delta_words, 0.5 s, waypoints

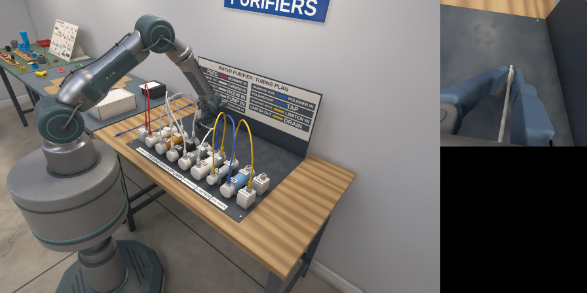R -65 694 1194, -18 79 58, 89 -12 44, 11. Base. Camera 727, 2 57 82, 100 -4 0

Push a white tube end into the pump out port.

R right 18 up 117 near 88 tipnear 25 cw 8 tipleft 10 close 10 B500500500
